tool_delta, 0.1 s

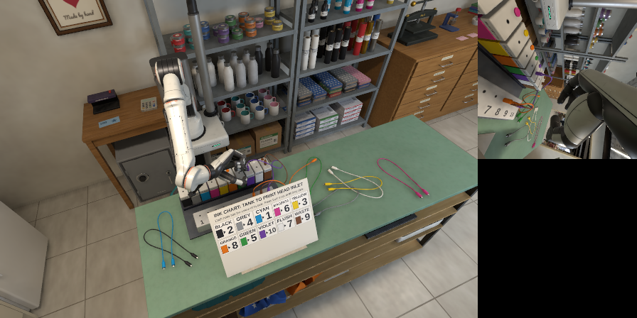R -22 880 738, 85 53 -1, 2 -1 100, 17, tips 24 40 155, 24 94 157, 9 62 105, -14 57 94, -31 56 84. Base. Camera 1960, -5 73 69, 100 7 0

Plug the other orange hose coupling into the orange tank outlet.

R494503501500500499499t500500500i500500500m500500500r500500500l501500500 B500500500
